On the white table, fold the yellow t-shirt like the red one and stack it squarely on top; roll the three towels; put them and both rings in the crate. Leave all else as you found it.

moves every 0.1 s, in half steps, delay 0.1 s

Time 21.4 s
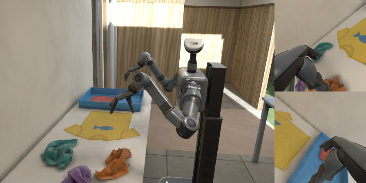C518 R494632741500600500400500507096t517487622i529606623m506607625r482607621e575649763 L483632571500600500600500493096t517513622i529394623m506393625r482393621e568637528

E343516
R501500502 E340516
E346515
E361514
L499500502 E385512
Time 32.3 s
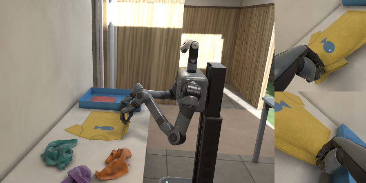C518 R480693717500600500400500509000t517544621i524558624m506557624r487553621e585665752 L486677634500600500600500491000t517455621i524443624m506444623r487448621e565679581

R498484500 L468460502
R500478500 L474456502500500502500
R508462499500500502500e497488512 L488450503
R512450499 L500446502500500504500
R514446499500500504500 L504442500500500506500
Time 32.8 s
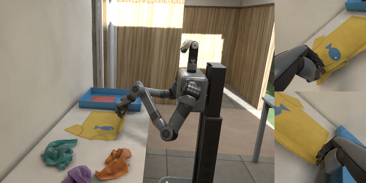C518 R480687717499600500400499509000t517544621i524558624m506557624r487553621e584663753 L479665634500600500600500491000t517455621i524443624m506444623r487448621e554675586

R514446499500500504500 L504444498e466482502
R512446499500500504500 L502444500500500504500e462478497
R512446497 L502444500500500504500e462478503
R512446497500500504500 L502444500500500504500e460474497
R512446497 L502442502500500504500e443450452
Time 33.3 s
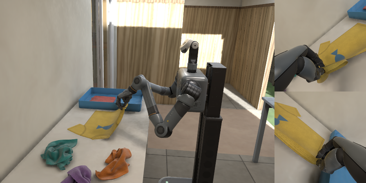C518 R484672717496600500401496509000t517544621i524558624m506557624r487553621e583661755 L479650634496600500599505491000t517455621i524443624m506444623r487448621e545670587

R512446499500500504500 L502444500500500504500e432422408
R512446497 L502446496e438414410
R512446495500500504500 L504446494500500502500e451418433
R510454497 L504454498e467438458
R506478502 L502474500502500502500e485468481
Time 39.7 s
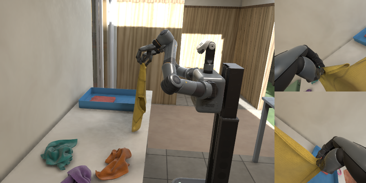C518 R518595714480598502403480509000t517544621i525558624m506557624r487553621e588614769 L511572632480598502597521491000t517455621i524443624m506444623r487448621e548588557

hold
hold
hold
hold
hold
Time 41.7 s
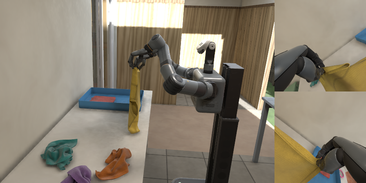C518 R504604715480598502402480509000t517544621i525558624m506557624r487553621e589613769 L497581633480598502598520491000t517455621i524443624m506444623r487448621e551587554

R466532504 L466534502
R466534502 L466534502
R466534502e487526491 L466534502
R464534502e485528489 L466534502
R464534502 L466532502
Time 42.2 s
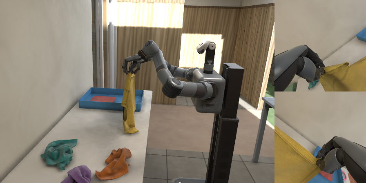C518 R495613716480598502402480509000t517544621i525558624m506557624r487553621e586617767 L487590634480598502597520491000t517455621i524443624m506444623r487448621e549592554

R464532504 L466534502
R466532504 L466534502
R466534502 L466532502
R466532502 L466534502e489524513
R464532502 L464534502
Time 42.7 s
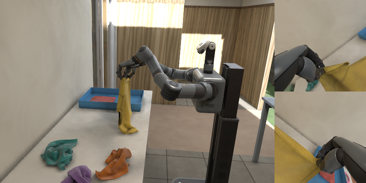C518 R485622717480598502402480508000t517544621i524558624m506557624r487553621e583622764 L478599634480598502597520491000t517455621i524443624m506444623r487448621e548596555

R464534504 L464534502
R466534504 L466534502
R466534502 L466534502
R466532502 L466532502
R464532502 L466532502
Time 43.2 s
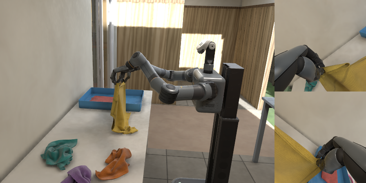C518 R476631717480598502402480508000t517544621i524558624m506557624r487553621e579626761 L468609635480598502598520491000t517455621i524443624m506444623r487448621e545602558

R464534502 L466534502
R466532504 L466534502
R466532504 L466534502
R466532502 L466532502
R466534502 L466532502
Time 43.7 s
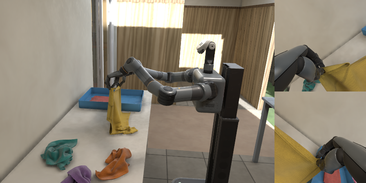C518 R466640718480598502402480508000t517544621i524558624m506557624r487553621e575629758 L459618636480598502598520491000t517455621i524443624m506444623r487448621e544606562

R466534502 L464532500
R466534502 L464534502
R464532504 L466534502e491504517
R466530502 L470532502
R480520501 L480518501
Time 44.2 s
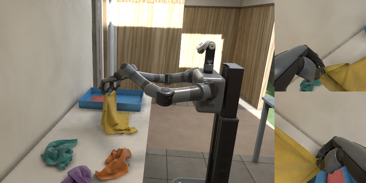C518 R457649719480598502402480508000t517544621i524558624m506557624r487553621e571631753 L449627636480598502598520491000t517455621i524443624m506444623r487448621e542609566

L494506500
L502498500498500502500
hold
hold
R500500500498500500500
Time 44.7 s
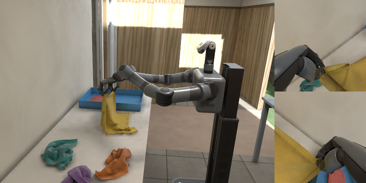C518 R455651719480598502402479508000t517544621i524558624m506557624r487553621e569632751 L448628637479598502597521491000t517455621i524443624m506444623r487448621e541609567

hold
L500498500
L500498502
hold
hold
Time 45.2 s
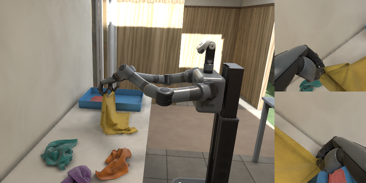C518 R455651719480598502402480508000t517544621i524558624m506557624r487553621e570632751 L447628637479598502597521491000t517455621i524443624m506444623r487448621e541609568

hold
hold
hold
hold
hold
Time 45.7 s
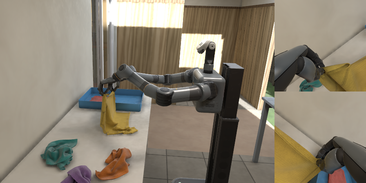C518 R455651719480598502402480508000t517544621i524558624m506557624r487553621e570632751 L447628637479598502597521491000t517455621i524443624m506444623r487448621e541609568

hold
hold
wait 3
R502498500 L502500500 B501500500
R506498500 L506500498 B502500500
R508500499 L508500497 B504500500
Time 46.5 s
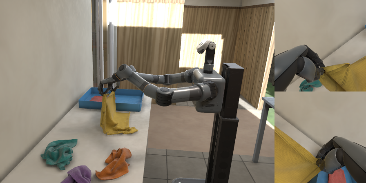C518 R455651719480598502402479508000t517544621i524558624m506557624r487553621e570632751 L447629637479598502597521491000t517455621i524443624m506444623r487448621e541609568

R508500499 L510500499 B505500500
R510500499 L512500499 B506500500
R514500497 L514500497 B507500499
R518500499 L516500499 B508500499
R520500499 L518500499 B509500499
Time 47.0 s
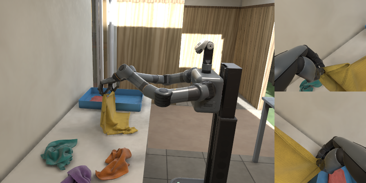C518 R455651719479598502403479509000t517544621i524558624m506557624r487553621e569633753 L447628637479598502597521491000t517455621i524443624m506444623r487448621e539610566

R520502499 L520500499 B510500499
R520500497 L522500496 B511500499
R522500492 L526500492 B512500500
R524500492 L527498492 B513500500
R528498494e517496515 L528498496 B513500500
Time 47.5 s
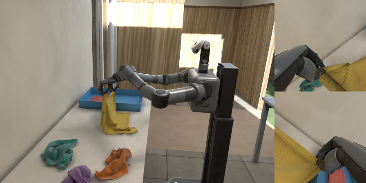C518 R455651719479598501403479509000t517544621i524558624m506557624r487553621e567634756 L448629636479598502597521491000t517455621i524443624m506444623r487448621e535610562

R530500498 L528500498 B514500499
R530502498 L532500498500498498500 B515500499
R530500498 L532500498 B516500499
R530500496 L532500496 B516500499
R532500494 L532500494 B516500499
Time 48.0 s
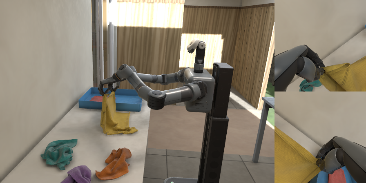C518 R455651719479598501403479509000t517544621i524558624m506557624r487553621e565634761 L448629637480598502597521491000t517455621i524443624m506444623r487448621e529611559

R534498495502498500500 L534500493 B517500499
R534498495 L536500495e512492479 B517500499
R534500493 L534498495e513496481 B517500499
R534502493 L534498495e511498483 B517500499
R534498493e521496512 L536500493 B517500499
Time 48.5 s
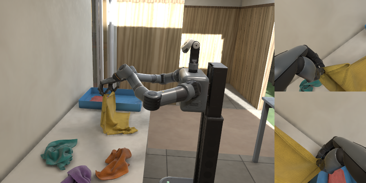C518 R455651719479598502403479509000t517544621i524558624m506557624r487553621e562634765 L448628636479598502597521491000t517455621i524443624m506444623r487448621e523611555

R534502493 L536502493 B517500499
R532496493 L534496495 B517500499
R534504495 L534502495500498500500 B517500499
R532500495 L532498495 B517500499
R530500496500498498500 L532498495 B516500499
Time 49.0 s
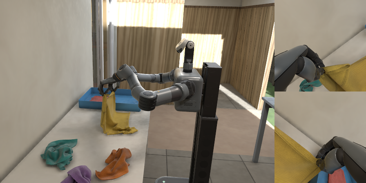C518 R455651719479598502403479509000t517544621i524558624m506557624r487553621e560634769 L448629636479598502597521491000t517455621i524443624m506444623r487448621e517610551

R530500496 L532500493 B515500499
R530498494 L532500493 B514500499
R528500494 L530498496 B514500499
R526500496 L528500496 B513500499
R524500496 L526500496 B513500499
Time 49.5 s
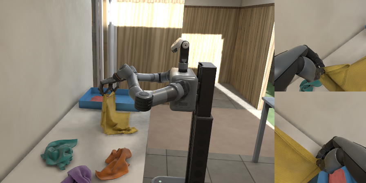C518 R455651718480598502402480509000t517544621i524558624m506557624r487553621e557633772 L448628636479598502597521491000t517455621i524443624m506444623r487448621e511610549

R522500494500498500500 L524500496 B512500500
R520500494 L522500496 B511500500
R520500496 L520500496500498498500 B510500500
R518500498 L518498496 B509500500
R514500497 L516498497 B507500499
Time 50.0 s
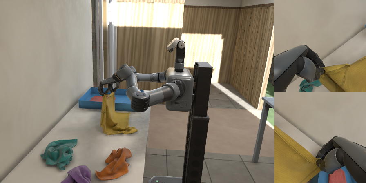C518 R455651718480598502402480508000t517544621i524558624m506557624r487553621e555633774 L448629636480598502598520492000t517455621i524443624m506444623r487448621e507610547

R512500497 L514500497 B506500499
R512498499 L512498499 B505500500
R510498499 L508498499 B504500500
R506500499 L506500499 B503500500
hold
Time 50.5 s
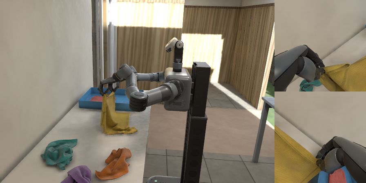C518 R455651718480598502402480508000t517544621i524558624m506557624r487553621e555632775 L448628636480598502598520492000t517455621i524443624m506444623r487448621e505610547

hold
hold
hold
hold
hold
hold
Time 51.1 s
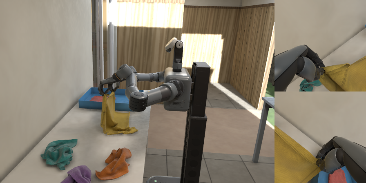C518 R455651718480598502402480508000t517544621i524558624m506557624r487553621e555632775 L448629636480598502598520492000t517455621i524443624m506444623r487448621e504610546

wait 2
R488512501 L486512501
R474524502 L472526502
R466530503 L464534501500500502500
R466530503 L464534501
R470530503 L466532501
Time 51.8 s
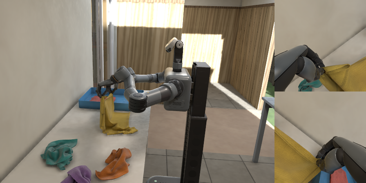C518 R451655719480598502402480508000t517544621i524558624m506557624r487553621e552634773 L443633636480598502598521492000t517455621i524443624m506444623r487448621e504612547

R470528503 L468530503500500502500
R468528505 L466530503
R468530505 L466532501500500502500
R468530503r500499500 L466532503
R470530503 L466530503500500502500
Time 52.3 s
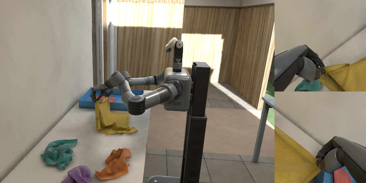C518 R442663719480598502402480508000t517544621i524558624m506557624r487553621e548639770 L434642637478598501597522492000t517455621i524443624m506444623r487448621e502617550

R470528503 L466532501
R470528503 L466532501500500502500
R468528503 L466530501e495508508
R470530505 L466530503502500502500
R468528505500502502500 L466530503502500504500
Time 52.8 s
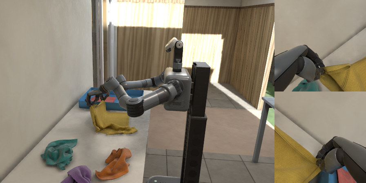C518 R434671720480598502402480508000t517544621i524558624m506557624r487552621e543643766 L424650637478597501597522491000t517455621i524443624m506444623r487448621e500621553

R470528503 L468534503
R470530503 L466530501
R468530503 L466530501500500502500
R468528505 L466532501
R470528505 L466532501500500502500
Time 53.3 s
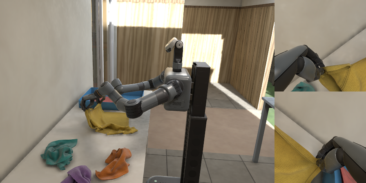C518 R425679721480598502403480509000t517544621i524558624m506557624r487552621e538646762 L415659638476597502597524492000t517455621i524443624m506444623r487448621e498625557

R470528503 L466530501
R468528503 L468530503500500502500
R468530503 L468532503
R470528505 L466532503500500502500e492508519
R480522502e485498491 L466530501
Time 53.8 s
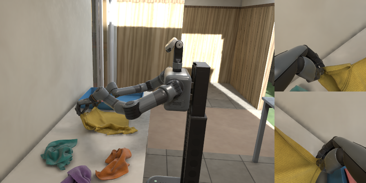C518 R416687722480598502403479509000t517544621i524558624m506557624r487552621e533649757 L406667639475597502596525492000t517455621i524443624m506444623r487448621e496629562

R488512501e490496495 L470530501
R492508501498500498500t504525487 L472530502
R494510501 L472532502
R492510501 L470532503
R492510503 L470532501
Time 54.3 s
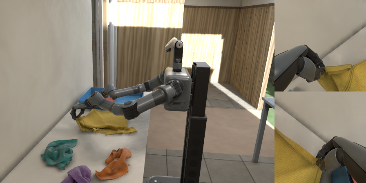C518 R413692722481598501402481509000t517544621i524558624m506557624r487552621e530649755 L397676639475597502596525492000t517455621i524443624m506444623r487448621e494631568

R492508501500500498500 L470530501
R492508501 L472530500
R492508501500500498500 L472530500
R494510501 L472532500
R494508501 L476530502
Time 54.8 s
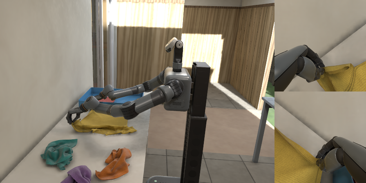C518 R410694722482598501402482509000t517544621i524558624m506557624r487552621e528649753 L389685639475597502596525492000t517455621i524443624m506444623r487448621e492634576

R496508500 L480530502
R496506502 L482528500
R496504500 L484528497
R496504498 L484528499
R496506500 L484526499
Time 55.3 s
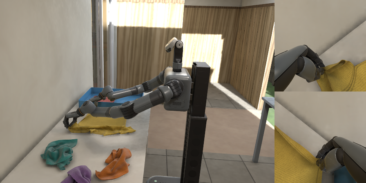C518 R409696722482598501402482509000t517544621i524558624m506557624r487552621e527649751 L383693640475597502596525492000t517455621i524443624m506444623r487448621e491637583

Rm500490496 L490516499500500502500
hold
L500500500
Ri498481492
R500500500
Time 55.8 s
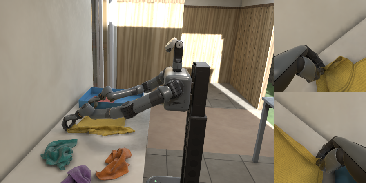C518 R408697722482598501402482509000t517544621i524558624m506557624r487552621e526650751 L381697640474597502596526492000t517455621i524443624m506444623r487448621e491639587

hold
Rt504526486
Ri498480491 L498500500t504481491i499515494m500506498r500499500
L496500500t502495498i499507498m500501500r500496500
L494500501t500509502i500497500m500495501r499492500
L492500499t500510503i500498500m500497501r499494500
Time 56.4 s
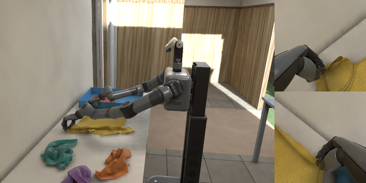C518 R408697722482598501402482509000t517544621i524557624m506557624r487552621e526650751 L381697640474597502596526491000t517456621i524443624m506444623r487447621e491638588

L492498499t501516503i501492501m500492501r499491500
L494498501t500507502i500496501m500497501r500497500
L494500501t500510500i501493500m500493500r499493500
L494502503t500504500i500499500m500499500r500499500
L494502501t500510500i501495500m500495500r499494500
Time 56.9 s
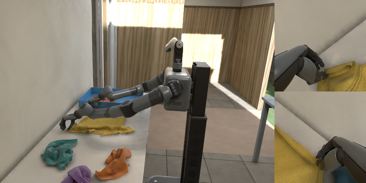C518 R408697722482598501402482509000t517544621i524557624m506557624r487552621e526650751 L379696640474597502596526492016t517469624i525437625m506437625r486437621e491638591

L494502501t500506500i500499500m500499500r500499500
L494502501t500511500i501493500m500494500r499493500
L494502501t500507500i500498500m500498500r500499500
L490500501t500511500i501494500m500493500r499494500
L484498499500500502500t500508500i500498500m500498500r500498500
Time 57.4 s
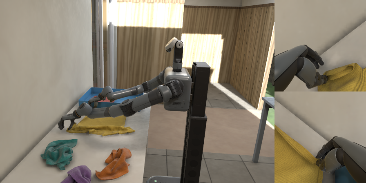C518 R409697722482598501402482509000t517544621i524557624m506557624r487552621e526650751 L377696640474597502596526492031t517478623i526430625m506431625r485430621e490637593

L482496500500500504500t500510500i501494500m500494500r499494500
L480494502t500506500i500497500m500497500r500497500
L480492500500500504500t500505500i500496500m500496500r500496500
L480490502500500504500i500497500m500497500r500497500
L490484499t500500501i500495500m500496500r500495500
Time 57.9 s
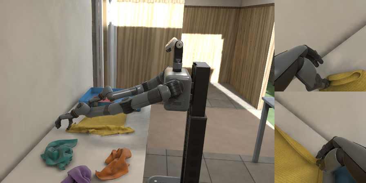C518 R408697722482598501402482509000t517544621i524557624m506557624r487552621e526650751 L372695640472596503596528491048t517489623i526425625m506425625r485425621e490636601

L500472498500500500500t500497501
L507466493500500498500t500499500i500495500m500495500r500495500
L507464493500500496500t500499500i500497500m500497500r500497500e492480459
L508466495t500503500i500495500m500495500r500495500e493478464
L508468497500500496500
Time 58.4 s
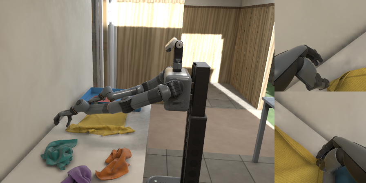C518 R408697722482598501402482509000t517544621i524557624m506557624r487552621e526650751 L372688639473596502596527491054t517489624i527418625m506419625r484418621e488633596

L506480497
L502490498
hold
hold
L528504496500500496500t500502500i500499500m500498500r500499500
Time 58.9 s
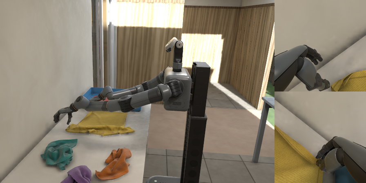C518 R408697722482598501402482509000t517544621i524557624m506557624r487552621e526649751 L373683639474597502596526491060t517491624i527415625m506415625r484415621e488630592

L559506491499500494500t500503500i500498500m500497500r500497500
L573506485499500492500t500505500i500495500m500494500r500495500
L573506485499500490500t500503500i500497500m500497500r500497500
L571508488499500490500t500506500i501494500m500495500r499494500e519500438
L571510490499500490500t500504500i500497500r500497500e521498442
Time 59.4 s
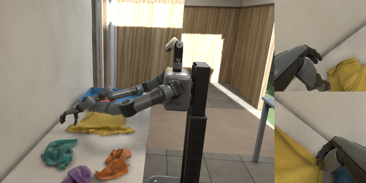C518 R409697722482598501402482509000t517544621i524557624m506557624r487552621e526649751 L387684636479598502597521491068t517495624i527411625m506410625r484411621e491632577

L571508490499500490500t500506500i501494500m500494500r499494500e521498448
L573508488499500490500m500496500r500497500
L571508488499500490500t500505500i501494500m500494500r499494500
L571508488499500490500m500496500
L571508490499500490500t500505500i500495500m500495500r499494500
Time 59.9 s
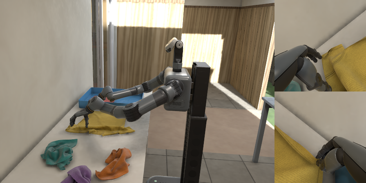C518 R408697722482598501402482509000t517544621i524557624m506557624r487552621e526650751 L406687633487599501599513491083t517503624i528403625m506404625r483404621e497633563

L571508490499500490500
L571508488499500488500t500505499i500496500m500495500r500495500e521488464
L571508488499500488500m500497500r500498500
L569506488499500490500t501505499i500496499m500495500r500495500
L565506488499500492500
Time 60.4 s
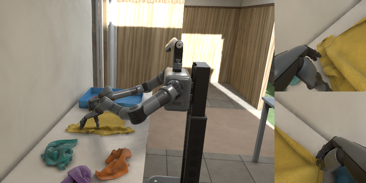C518 R408697722482598501402482509000t517544621i524557624m506557625r487552621e526650751 L425689630496600500600504491096t516510623i529397625m506397625r482396622e504631553

L541504492499500494500
hold
hold
hold
hold
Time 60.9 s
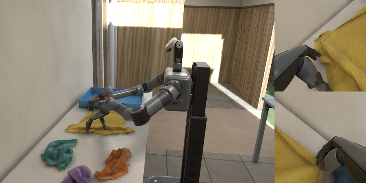C518 R408697722482598501402482509000t517544621i524557624m506557625r487552621e526650751 L435690629500600500600500491096t517513622i529394623m506393625r482393621e507631549

hold
L496506504t500498501i500502501m500502500r500503500
L491514509t500496501i500505501
L489518509500500502500m500504499r500505499
L489516509t499495501i500504501m500504500
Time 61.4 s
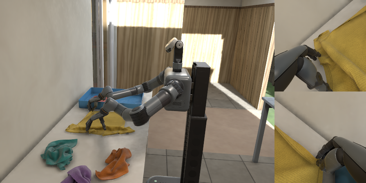C518 R408697722482598501402482509000t517544621i524557624m506557625r487552621e526650751 L434691630500600500600500491096t517511623i529396624m506395625r482395622e507632550

L491516509500500502500i500501499m500504500r500504500
L491516507t500494501i500497499m500500501r500505500
L494516505t500490502i500499500m500501500
L498514502t500499500i500496498m500499499r500501500
L502512500t500496501m500502500r500501500
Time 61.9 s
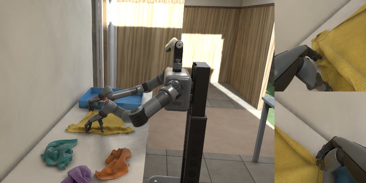C518 R408697722482598501402482509000t517544621i524557624m506557625r487552621e526650751 L431695632499600500600501491085t517502624i528404627m506398625r483402621e505635553

L502512500t500492501i500501500m500503500
L500512500t500504499i500495498m500502500r500499500
L500512500t500504499r500501500
L502510500500500500500t500500499i501496499m500501500r500502500
Lt500494500i500499499m500502500
